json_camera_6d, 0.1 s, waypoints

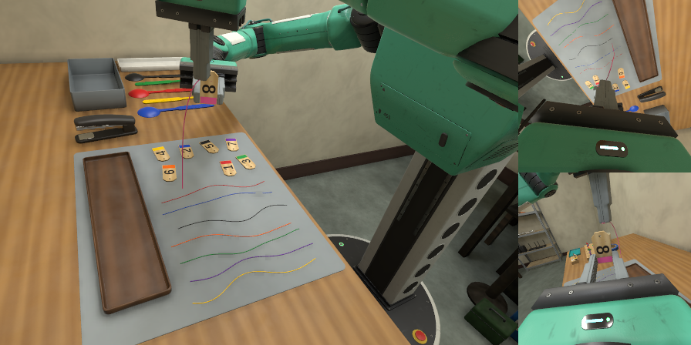R -90 -136 578, 12 62 -77, -98 -3 -18, 29. L -87 -155 493, -12 75 65, -97 -21 7, 0. Base. Camera 483, 13 -79 -60
{"right": {"position": [-0.090, -0.136, 0.578], "rotation": [0.134, -0.781, -0.609, -0.984, -0.032, -0.176], "gripper": 0.029}, "left": {"position": [-0.087, -0.155, 0.493], "rotation": [-0.191, 0.626, -0.756, -0.975, -0.213, 0.071], "gripper": 0.000}, "base": [0.000, 0.000, 0.000]}

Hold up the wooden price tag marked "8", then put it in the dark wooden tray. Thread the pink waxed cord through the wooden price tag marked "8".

{"right": {"position": [-0.090, -0.137, 0.578], "rotation": [0.137, -0.776, -0.616, -0.984, -0.033, -0.176], "gripper": 0.000}, "left": {"position": [-0.086, -0.155, 0.493], "rotation": [-0.197, 0.623, -0.757, -0.973, -0.221, 0.071], "gripper": 0.000}, "base": [0.001, 0.000, 0.000]}
